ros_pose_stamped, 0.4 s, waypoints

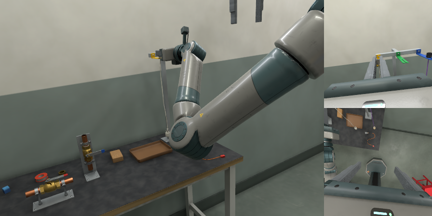R 522 30 628, 0 0 -100, 0 -100 0, 128. L 763 311 525, 100 0 0, 0 -100 1, 13. Camera -193 806 585, 86 -43 -29, -47 -88 -9
right_pose: {position: {x: 0.5215, y: 0.0299, z: 0.6278}, orientation: {x: 1.000, y: 0.000, z: -0.001, w: 0.001}}
right_gripper: {position: 0.1280}
left_pose: {position: {x: 0.7634, y: 0.3115, z: 0.5249}, orientation: {x: 0.705, y: 0.005, z: 0.709, w: 0.002}}
left_gripper: {position: 0.0127}

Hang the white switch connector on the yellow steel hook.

right_pose: {position: {x: 0.5213, y: 0.0304, z: 0.6278}, orientation: {x: 1.000, y: 0.000, z: 0.000, w: 0.000}}
left_pose: {position: {x: 0.7765, y: 0.3112, z: 0.5196}, orientation: {x: 0.705, y: 0.005, z: 0.709, w: 0.002}}
left_gripper: {position: 0.0003}
